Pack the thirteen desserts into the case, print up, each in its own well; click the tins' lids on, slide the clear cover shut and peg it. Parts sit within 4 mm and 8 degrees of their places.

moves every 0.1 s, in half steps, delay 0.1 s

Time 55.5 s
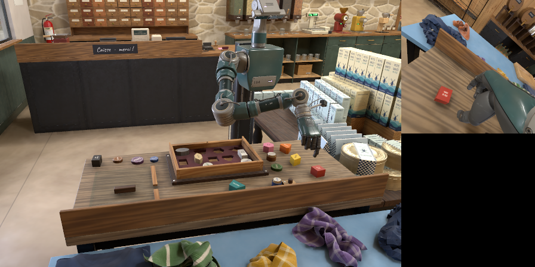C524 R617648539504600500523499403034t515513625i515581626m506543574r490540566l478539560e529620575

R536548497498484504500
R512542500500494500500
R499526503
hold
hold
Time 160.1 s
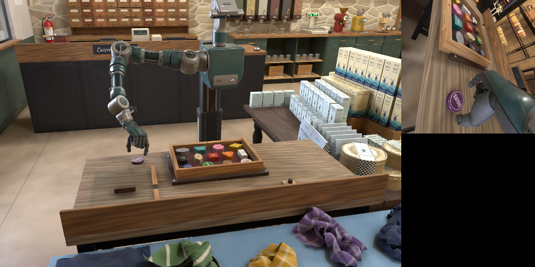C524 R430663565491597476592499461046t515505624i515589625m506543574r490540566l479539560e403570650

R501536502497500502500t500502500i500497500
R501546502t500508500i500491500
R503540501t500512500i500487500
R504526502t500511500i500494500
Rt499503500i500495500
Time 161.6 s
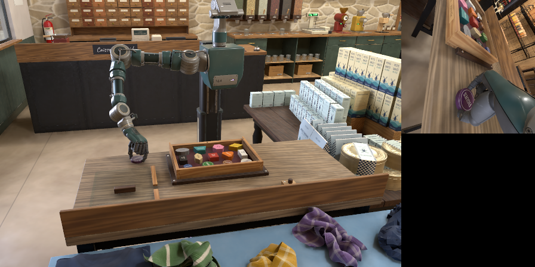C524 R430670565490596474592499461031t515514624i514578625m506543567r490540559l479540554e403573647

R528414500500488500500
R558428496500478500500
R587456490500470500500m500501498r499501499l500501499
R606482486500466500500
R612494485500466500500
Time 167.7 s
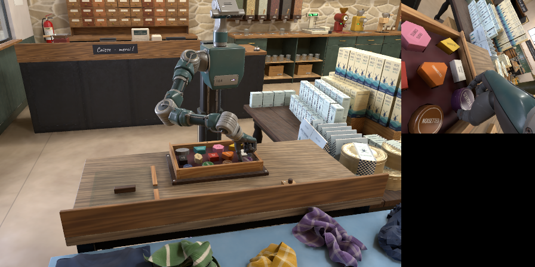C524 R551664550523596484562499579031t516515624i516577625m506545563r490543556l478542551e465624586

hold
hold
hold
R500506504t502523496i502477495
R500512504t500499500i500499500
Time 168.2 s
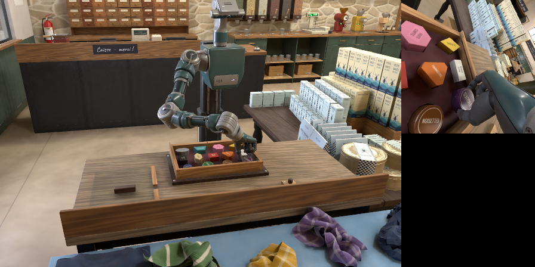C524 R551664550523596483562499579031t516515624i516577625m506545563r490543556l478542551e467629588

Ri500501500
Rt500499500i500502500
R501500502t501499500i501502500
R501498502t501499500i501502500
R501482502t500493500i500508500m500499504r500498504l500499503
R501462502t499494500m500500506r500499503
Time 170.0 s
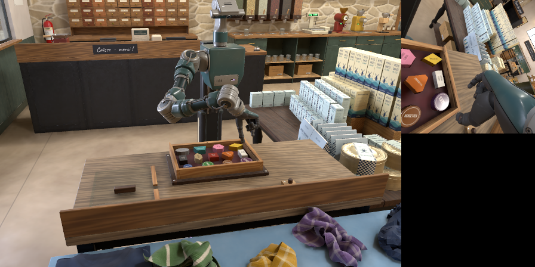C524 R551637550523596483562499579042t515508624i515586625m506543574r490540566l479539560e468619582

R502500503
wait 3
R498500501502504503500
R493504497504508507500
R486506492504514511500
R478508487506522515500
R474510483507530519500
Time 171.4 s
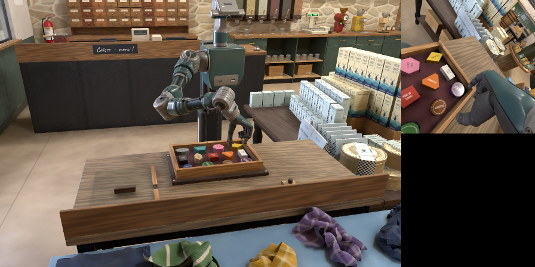C524 R539641543493599492587510549042t515508624i515586625m506543574r490540566l479539560e464615581

R437510465509568532500e477478497
R432510464509572534500e477478500
R428510461506578534500e476474498
R425506461505584532500e473472502
R420504459501588530500e472474503
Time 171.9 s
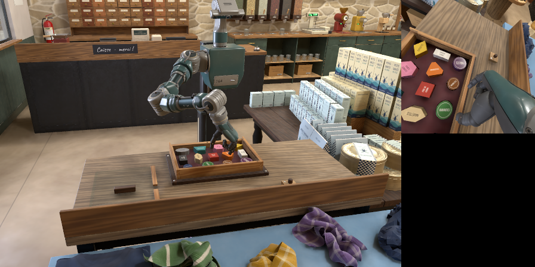C524 R521645534466593516593535492042t515508624i515586625m506543574r490540566l479539560e458609581

R417502459499590529500e472472503
R413502459496592528500e473474505
R410498458492594526500e473472505
R407496457487596524500e472476507
R403492458484594524500e475474505
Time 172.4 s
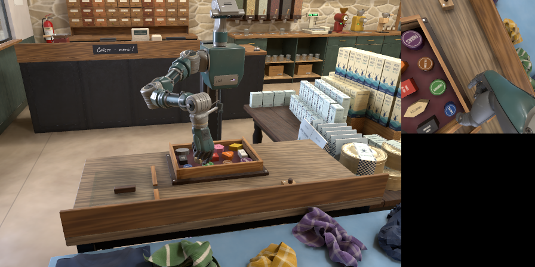C524 R498645523470585544547553430042t515508624i515586625m506543574r490540566l479539560e450602582

R400490462482592520500e475474505
R400488464479590519500e476476507
R399486467476586519500e477480509
R398484470474582518500e478482511
R400482473473578516500e480480510
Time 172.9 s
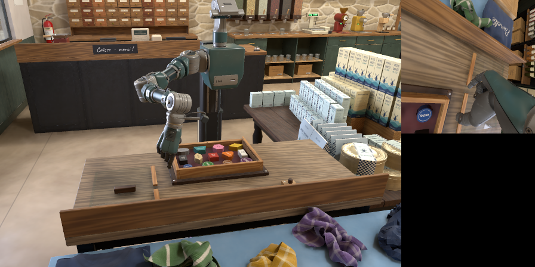C524 R472643512494589545469541415042t515508624i515586625m506543574r490540566l479539560e443595585

R403480478471572515500e479484512
R409478484470566513500e480482510
R414478488473560514500e484488512
R420478491475552513500e488490507
R431482494477546512500e489490509
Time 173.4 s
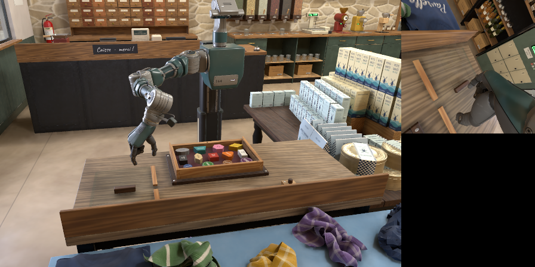C524 R447639505505598521418517445042t515508624i515586625m506543574r490540566l479539560e437591588

R440482496477540509500
R449482500482532509500
R460486503485524506500
R472490503489518504500
R483492503493512504500
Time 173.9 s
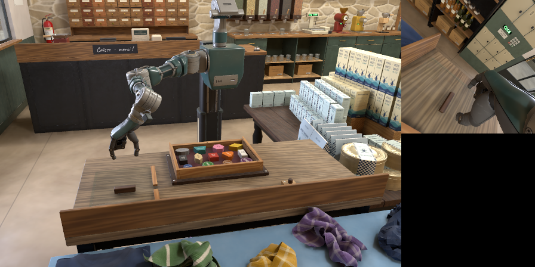C524 R432635503502600502404503474042t515508624i515586625m506543574r490540566l479539560e434589590

R493496504
hold
R502498503
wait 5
R502496503
hold
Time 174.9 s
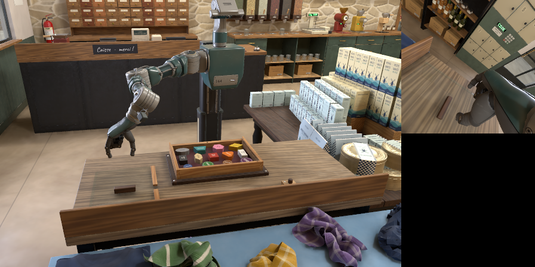C524 R429634503501600499402500479042t515508624i515586625m506543574r490540566l479539560e433589591

hold
hold
R500514504499500498500t500496500i500505500
R499534503t500490500i500510500e502504499
R498560504499500498500t500486500i500514500e503516498
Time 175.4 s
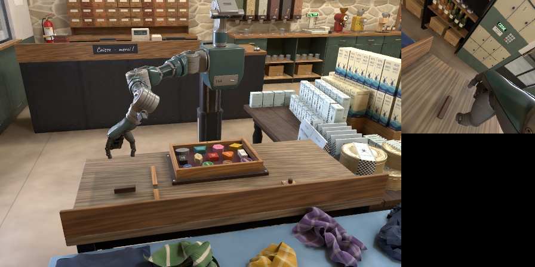C524 R429636503501600499402501479045t515506625i515588626m506543574r490540566l479539560e433589591

R497576502499500498500e505526501
R498588504500500496500
R497586502
R499568503
R502544503
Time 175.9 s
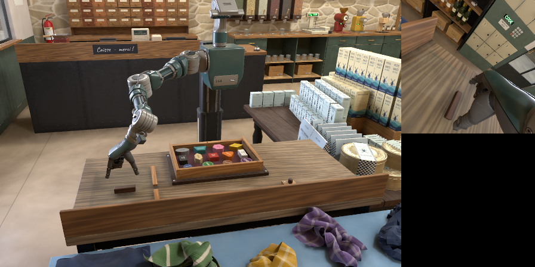C524 R428657503504600499402504479064t515493624i515601625m506543574r490540566l479539560e434595591

R502520503
hold
hold
hold
R507512503498498504500
R512528505498498508500t500502500i500499500
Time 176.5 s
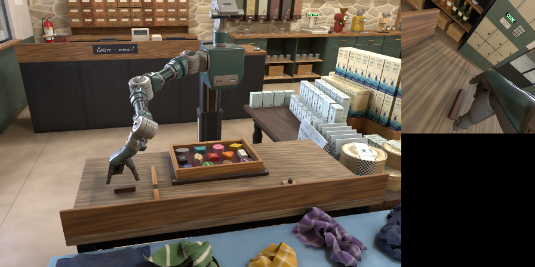C524 R428661503504600499402503479064t515493624i515601625m506543574r490540566l479539560e435598591

R512540505t500505500i500497500
R507538503i500497500
R500522504t500504500i500496500
R500506504t500504500i500496500
Rt500504500i500496500
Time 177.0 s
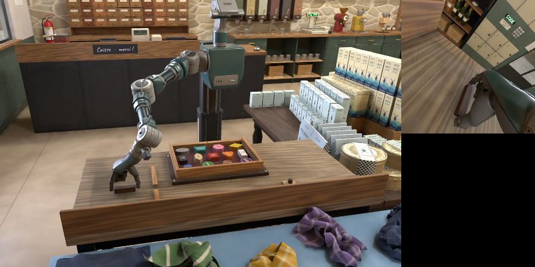C524 R430670503500600499402500478057t515498625i515597626m506543574r490540566l479539560e438602590

Rt500504500i500496500
R501498502t499500500i500499500
Rt500510501i500489501m500500499r500501499l500500499
Rt501522500i501478501m500500497r500500497l500500497
Rt502531498i502470499
R502496503m500500497r500500497
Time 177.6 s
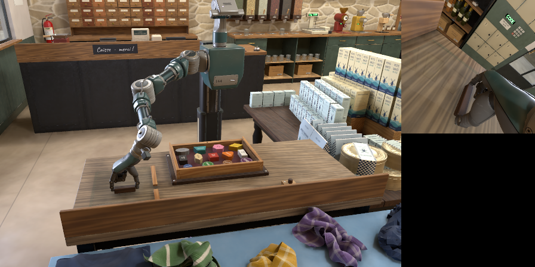C524 R429670503500600498402500478050t515502625i515591626m506544572r490540564l479540558e438602590

R502486503t502530498i502471498m500500497r500500497l501501498
R501472502m500500497r500500497l501501498
R501448502m500500497r500500497l501501498
R500432504m500500497r500500497l500500498
R500422504e490468499
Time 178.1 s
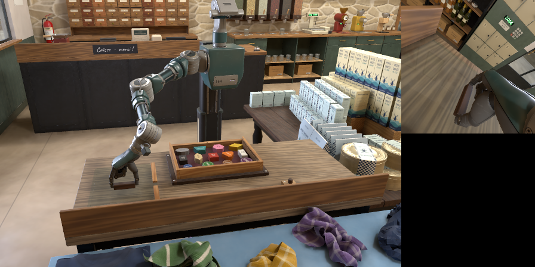C524 R430664503500600498402500478050t516503625i515591626m506544568r490540560l479541555e436600590

R502426503m500500497r500501497l500500498e493470497
R502442503e496478498
R502460503
R501478502m500501498r499501499l500501499
R502488503
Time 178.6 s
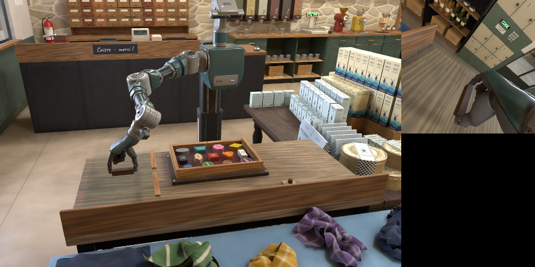C524 R429650503500600498402500478050t516503625i515591626m506544564r491541557l479541552e433594591

hold
Rt500530498r500502499l500501499
hold
B497497502
B492490504
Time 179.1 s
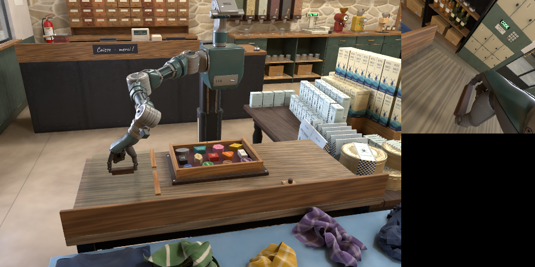C524 R429649503500600498402500478050t515503625i515591626m506545563r490543556l478542551e433593591

B486482508
B481474511
B477468514
B473462516
B469458518
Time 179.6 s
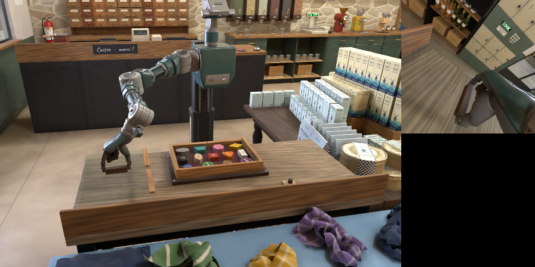C524 R422649505500600498403500475050t515503625i515591626m506545563r490543556l478542551e424593593

B466455519
B465453520
B465451521
B465451521
B466453521
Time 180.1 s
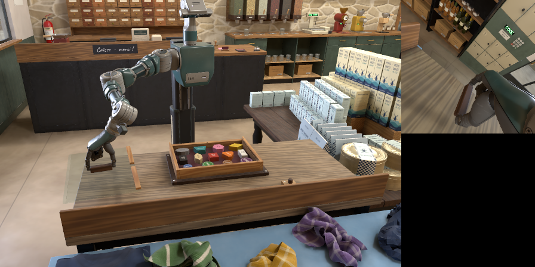C524 R406649508500600498405500468050t515503625i515591626m506545563r490543556l478542551e403593596

B468456519
Rt502530498 B470460518
B473465515
B478470513
B483476510
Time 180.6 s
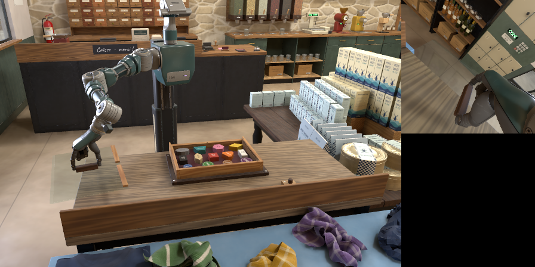C524 R393649509500600498408500462050t515503625i515591626m506545563r490543556l478542551e383594597

B488484507
B493492504
hold
hold
R499496503
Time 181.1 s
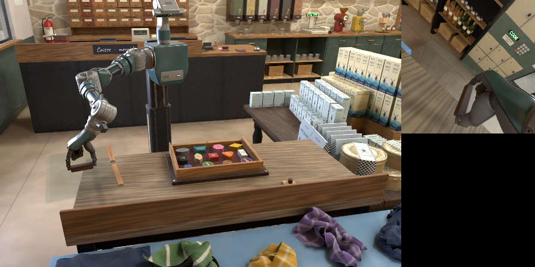C524 R390649509500600498408500460050t515503625i515591626m506545563r490543556l478542551e376594597

hold
hold
hold
hold
hold
R511494514500496500500
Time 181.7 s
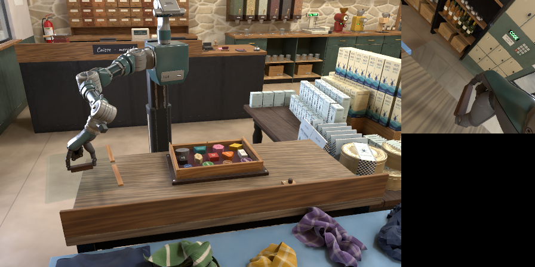C524 R389650509500600498408500460050t515503625i515591626m506545563r490543556l478542551e376594597

R522496524500492500500
R533496541500488500500
R548496553500484500500
R561494568500480500500
R573496580502476499500
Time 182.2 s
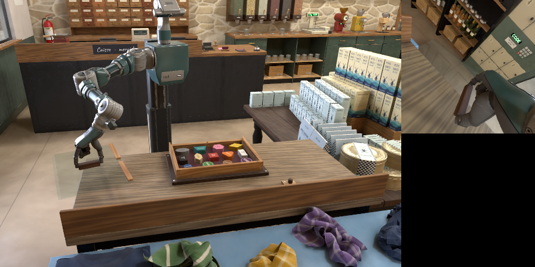C524 R396650516500600498412499453050t515503625i515591626m506545563r490543556l478542551e371594600

R578496584502474499500
R579498586502472499500e482498513
R581498585502472499500e491494505
R579498586502472499500
R579498586502472499500
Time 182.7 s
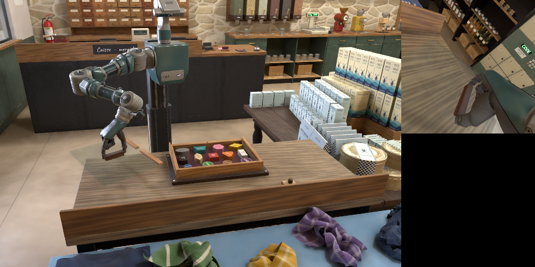C524 R415650537500600498426499433050t515503625i515591626m506545563r490543556l478542551e366593603

R581498585502472499500
R581498585502472499500
R581498585502474499500
R580498587500474500500e531510482
R579498586500472500500e534508480
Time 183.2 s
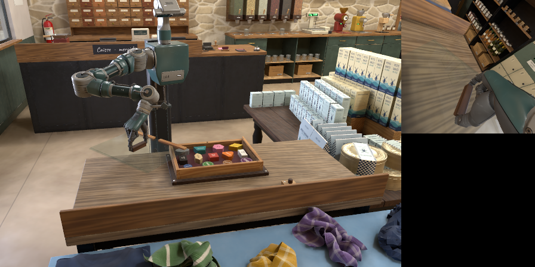C524 R436650559501600499444499417050t515503625i515591626m506545563r490543556l478542551e369596602

R579498586502472499500
R579498586503472501500
R579498586501472502500
R581498585500474500500e569522475
R579498586502474499500e575508474
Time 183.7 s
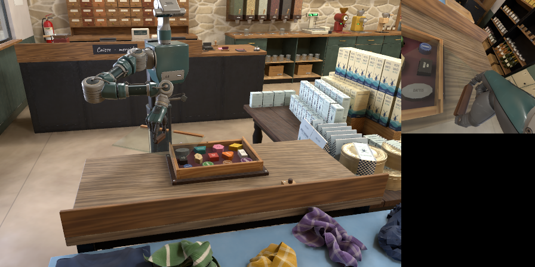C524 R456651581500600498467499406050t515503625i515591626m506545563r490543556l478542551e383601595

R579496586502472499500e588486471
R579498586502472499500e598466469
R581498585500472500500e611452471
R581498585500472500500e619448481
R579498586500472500500t503530498e626442493
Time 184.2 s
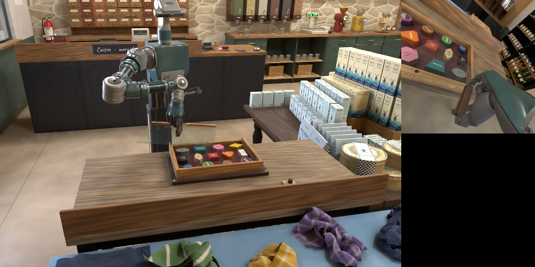C524 R477651603501600499491499400050t515503625i515591626m506545563r490543556l478542551e408598588

R576498585502474499500e626436504
R574498582502474499500e624432517
R566502572502478499500e608448524
R554506559501480502500e580480525
R535514540501486502500e547502516
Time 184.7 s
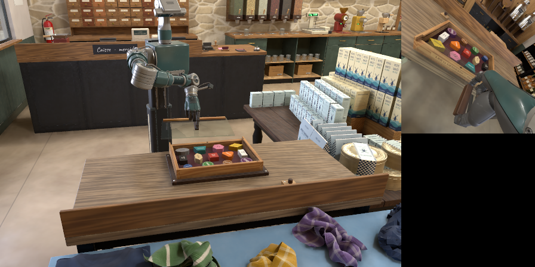C524 R497652624501600499514498401050t517502625i515591626m506545563r490543556l478542551e441583590

R520516525502492499500t500530497
R509510511
hold
hold
hold
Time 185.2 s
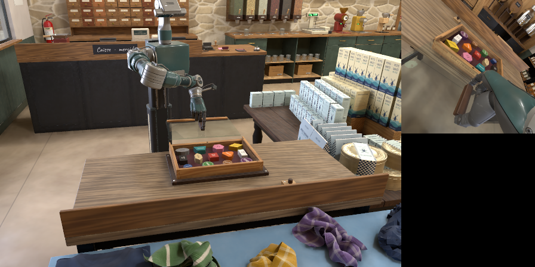C524 R502656629501600499521499402050t517503625i515591626m506545563r490543556l478542551e449584592

hold
hold
R499498503
hold
hold
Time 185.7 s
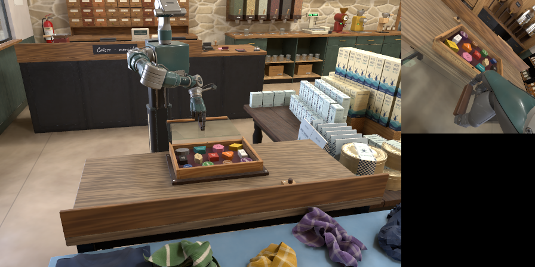C524 R502656629501600499521499402050t517503625i515591626m506545563r490543556l478542551e448584592

Rt500530498
hold
R500498500
R502500492501498502500
R504504484500496504500
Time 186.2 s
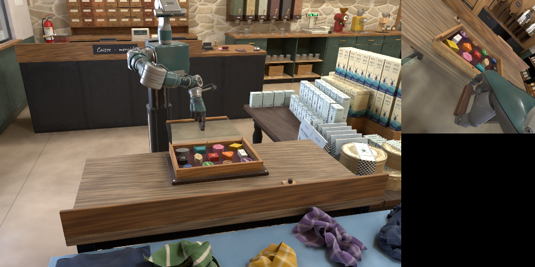C524 R502656629501600499521499402050t516502625i515591626m506545563r490543556l478542551e448584592

R505502476
R505502474
R507500473504500500500
R508500474510500501500
R507498473
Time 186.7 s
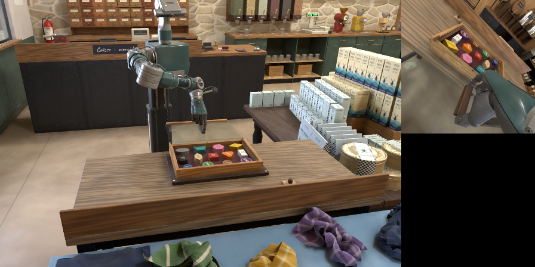C524 R503657623499600501523501403050t515502625i515591626m506545563r490543556l478542551e444583590

R506498471e481490495
R506500471e485486495
R506500475500500500500e485490495
R505500485
hold
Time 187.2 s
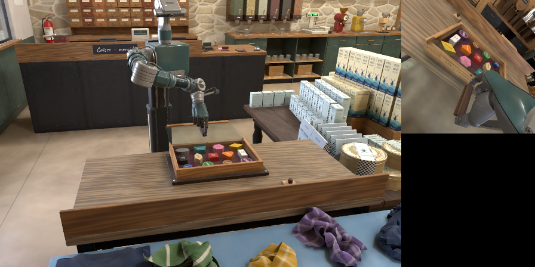C524 R504658615499600503523503403050t515502625i515591626m506545563r490543556l478542551e439581589

R501498502
hold
R500498500
R503498486
R508498470
R511498452
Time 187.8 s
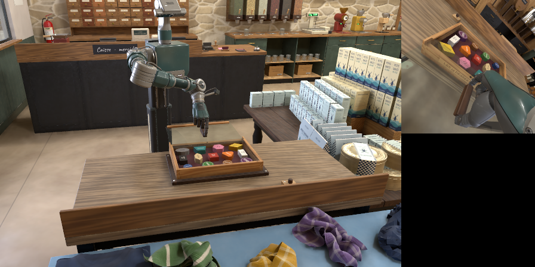C524 R505658613499600503523503403050t515502625i515591626m506545563r490543556l478542551e438581589

R514500441500502500500
R516500432e482494497
R517500431e485492498
R516498425e482492497
R515498424e485498498
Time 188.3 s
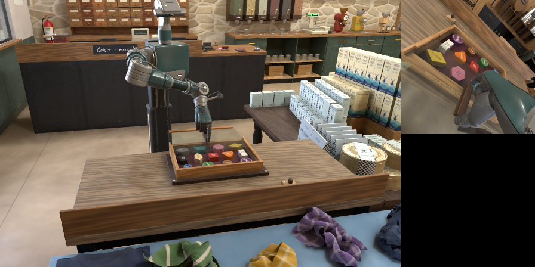C524 R508658597499600502522502402050t516502625i515591626m506545563r490543556l478542551e433580587

R516498421e487496498
R517498423
R517498423
R515498428
R511500444
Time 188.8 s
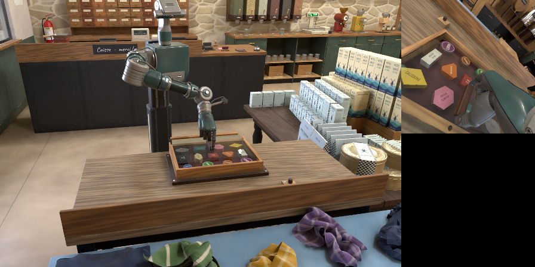C524 R513658576499600502522502402050t516502625i515591626m506545563r490543556l478542551e430580587

R510498462e510500501
R507498473
R506498478
R502500487
R501498497
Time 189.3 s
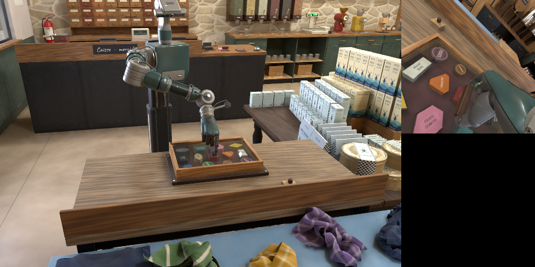C524 R515658565499600502522502402050t516502625i515591626m506545563r490543556l478542551e431580587

hold
hold
R501500502500502500500t500524499i501479499
Rt500508500i500493500
R501498502501500502500t500499500i500501500
